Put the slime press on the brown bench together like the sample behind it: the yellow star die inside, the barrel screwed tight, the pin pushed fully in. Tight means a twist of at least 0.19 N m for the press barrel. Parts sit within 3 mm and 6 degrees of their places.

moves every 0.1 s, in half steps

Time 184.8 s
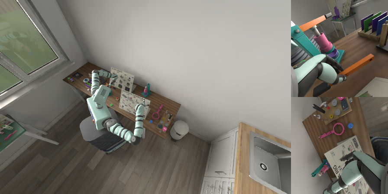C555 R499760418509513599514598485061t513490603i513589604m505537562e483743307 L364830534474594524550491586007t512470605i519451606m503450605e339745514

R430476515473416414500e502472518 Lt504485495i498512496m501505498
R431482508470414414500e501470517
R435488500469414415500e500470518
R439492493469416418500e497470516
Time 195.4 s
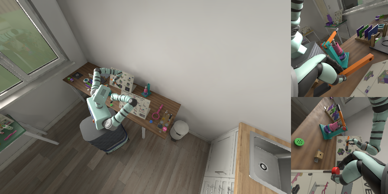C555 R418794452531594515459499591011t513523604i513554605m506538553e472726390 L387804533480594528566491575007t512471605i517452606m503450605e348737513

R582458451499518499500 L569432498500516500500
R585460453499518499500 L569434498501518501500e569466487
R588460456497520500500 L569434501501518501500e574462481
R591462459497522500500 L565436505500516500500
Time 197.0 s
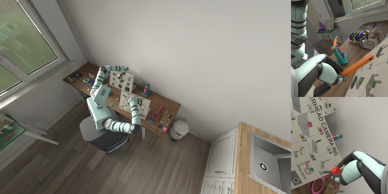C555 R493767413532594488535500594011t513523604i513554605m506538553e483722324 L410784536486594532579491560007t512471605i517452606m503450605e371725507

R520488478499512499500
R505494491
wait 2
R499498499
hold
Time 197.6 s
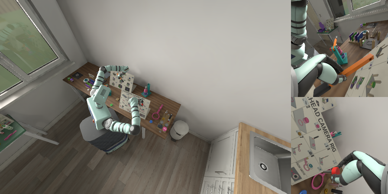C555 R494767412532594487538501593011t513523604i513554605m506538553e482722322 L410784536486594532579491560007t512471605i517452606m503450605e371725507

hold
R500498500 L498496496
hold
R499496499
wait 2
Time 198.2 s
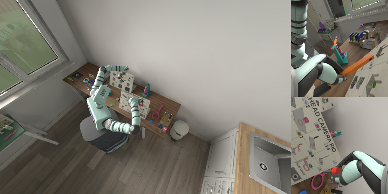C555 R495767412532594487538501593011t513523604i513554605m506538553e482722322 L410784535486594532579491560007t512471605i517452606m503450605e371725507

B501498502
B502490508
B505478516
L502494491501502501500 B508468524
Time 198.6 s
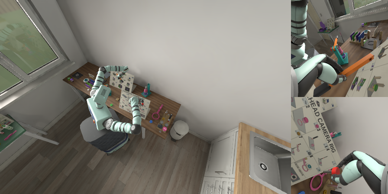C555 R496766413532594487535501594011t513523604i513554605m506538553e487722322 L408784534486594531578491562007t512471605i517452606m503450605e371725504

L507492490 B511458531
R504500493501500501500 B513450536
B514445541
B516441544
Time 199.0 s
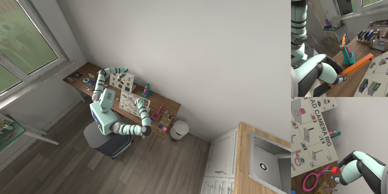C555 R510767412533594491525500597011t513523604i513554605m506538553e510723321 L409784523482594530571491570007t512471605i517452606m503450605e375725489

B517438546
B517438546
B516441544
B514445541
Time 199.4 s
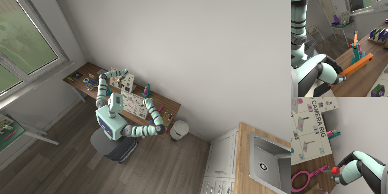C555 R526767414534594496511500599011t513523604i513554605m506538553e538722325 L411784510478594527561491579007t512471605i517452606m503450605e381725472

B513451536
B511460530
B508469523
B505480515
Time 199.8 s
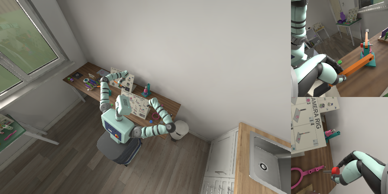C555 R537767417534594499502500600011t513523604i513554605m506538553e557722329 L413784501475594525553491584007t512471605i517452606m503450605e386725461

B502491507
hold
hold
hold
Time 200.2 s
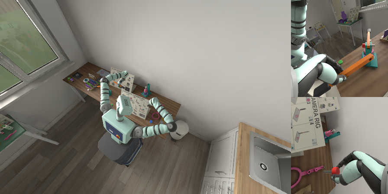C555 R537766418534594500500500600011t513523604i513554605m506538553e559722330 L412784500475594525552491585007t512471605i517452606m503450605e387725459

hold
hold
hold
Lt503487496m500504498
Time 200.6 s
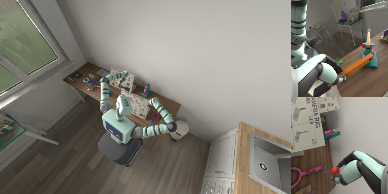C555 R537767418534594500500500600011t513523604i513554605m506538553e559722330 L412784500475594525552491585007t512471605i517452606m503450605e387725459

hold
hold
hold
R501508499e508518510 L501506499e510510504
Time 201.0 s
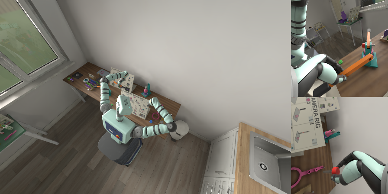C555 R537767418534594500500500600011t513523604i513554605m506538553e559722330 L412784500475594525552491585007t512471605i517452606m503450605e387725459

R501526501499500501500e518548516 L501524499499500501500e512524508
R503542503e524572521 L501540501e508538512
R503550503e524576521 L503550503e504544514
R500542500e519564517 L500542500e501540511
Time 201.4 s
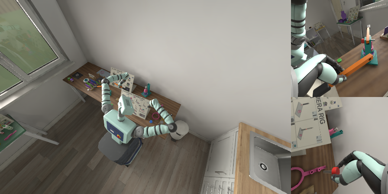C555 R538776418533594499500501600011t513523604i513554605m506538553e564736333 L413793501475594524552492585007t512471605i517452606m503450605e387732461

R498532496500500500500e513556515 L497530497500500500500e500536508
R497530494e515560516 L497530494e500540508
R498534496e518568519 L497534494e498546511
R498530496e517566520 L498530496e498542509
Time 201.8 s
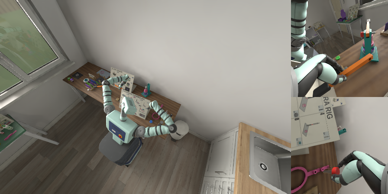C555 R537785418533594499500501600011t513523604i513554605m506538553e567749336 L412802501475594524552492585007t512471605i517452606m503450605e385741463

R497516494501500499500e515558519 L498516496501500499500e497534503
R495500493e509536514 L497498494
R495492493
R497492494 L497492494
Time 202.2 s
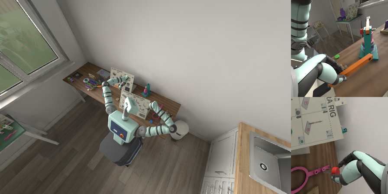C555 R537786418534594500500500600011t513523604i513554605m506538553e569757338 L412803501476594525552491585007t513471605i517452606m503450605e383745462

hold
hold
R501504523503506511500 L520482505501512499500
R499504545507512525500 L540462509503526497500e531488501
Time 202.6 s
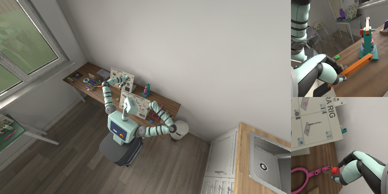C555 R537787420531595500502500600011t513523604i513554605m506538553e569757339 L414802501477594526555491583007t513471605i517452606m503450605e385744462

R500504551510514531500 L550450510504532496500e540482498
R500504551510516531500 L554448511503534494500
R498504552509516532500 L557446511503536494500
R500504554509516532500 L556444513504538496500
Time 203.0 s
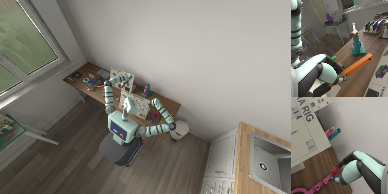C555 R536788432507600503514496599011t513523604i513554605m506538553e570761347 L426791504488594532574487566007t513471605i517452606m503450605e393738460

R498506552509516532500 L555446514504538496500e541486494
R497506551506516532500 L556446516503538497500
R500504551506516532500 L556448516501538499500
R500506551506518532500 L557450517501536499500
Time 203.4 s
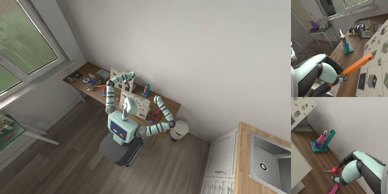C555 R535790444483598508527497596011t513523604i513554605m506538553e571766354 L440780508500594535590484541007t513471605i517452606m503450605e403733457

R498506550506518532500 L557450517501536499500
R498506550504518531500 L557452517503538500500
R498506550504518531500 L560456517503538500500
R498504547504518531500 L563460517503538500500e558512498
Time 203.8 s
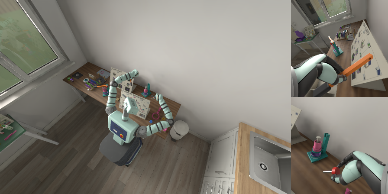C555 R534792455461591514540503591011t513523604i513554605m506538553e570772361 L454770512510593534598484514007t513471605i517452606m503450605e415731454

R498504547502518531500 L567468515501538501500e560522503
R497506548502518531500t502511498 L567478512500538503500
R497506548502520531500 L568496505500536503500t501486496i501511496m500503499
R497508545500520530500 L569510495501536501500
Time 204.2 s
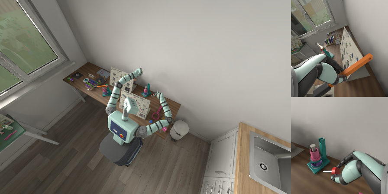C555 R534793467443579521551514585011t513523605i513554605m506538553e568778369 L470766515518594529598486486007t512471605i517452606m503450605e427735453

R497506545500518530500 L567524485501538501500
R497506545500520530500 L563536478500538503500t502486495i499509496
R497506545500520530500 L560546473502536504500
R495506544499520531500 L558552469500536506500
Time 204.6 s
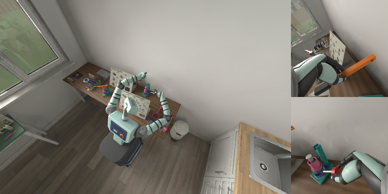C555 R533795478429565529557528577011t514523605i513554605m506538553e564783376 L485774511522594524590490458007t512471605i519452605m503450605e431738454

R495506544497520530500 L558554463499538504500
R495506544496520529500 L555554460499536504500
R492506544496520529500 L545544465500530503500
R494506543496522529500 L533534473500522503500
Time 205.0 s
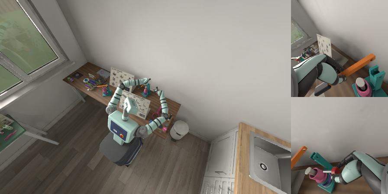C555 R532796489421548538560545567011t514523605i513554605m506538553e559787384 L497786503524596518576493436007t512471605i519452605m503450605e434741455

R494506543496522529500 L516518485499512501500t504486496m500504498
R494506543496522529500
R494504540496520526500
R493502534495518523500
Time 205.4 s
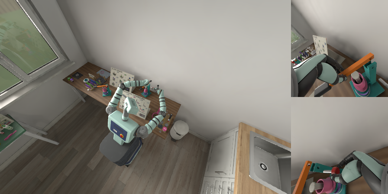C555 R531798499419532549558560555011t514523605i513554605m506538553e553789391 L500788501524596516573493432007t513471605i519452605m503450605e435742456

R495500520498512514500 L497496497
hold
hold
hold
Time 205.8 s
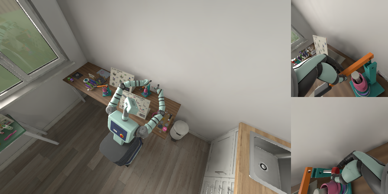C555 R531798502420528553556565552011t514523605i513554605m506538553e550789393 L500788501524596516573493432007t513471605i519452605m503450605e434742456

hold
hold
R498494496t500511497
L497496500
hold
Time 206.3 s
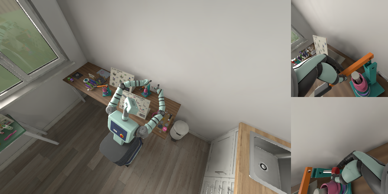C555 R531798502420528553556564552011t513523605i513554605m506538553e551789393 L500788502524596516573493432007t513471605i519452605m503450605e434742456

hold
hold
L497502494497504503500
L494506492496506504500
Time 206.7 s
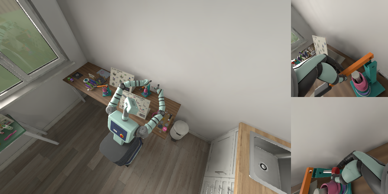C555 R531798502420528553556564552011t513523605i513554605m506538553e551789393 L499789501523596514572493431007t513471605i519452605m503450605e434742456

L495502493497504503500
hold
hold
hold
L499498499
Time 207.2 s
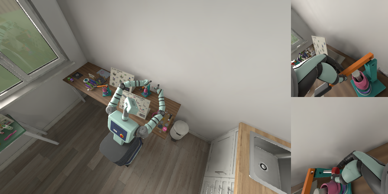C555 R531798502420528553556564552011t513523605i513554605m506538553e551789393 L499789501522597513571493430007t513471605i519452605m503450605e434742456

L499498499499502501500
L499502499
L499508499
L497514497
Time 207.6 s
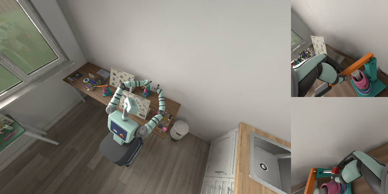C555 R531798502420528553556564552011t513523605i513554605m506538553e551789393 L499791501521597513571494429007t513471605i519452605m503450605e435743456

L497516497
L497516497
L497514497
L499508499
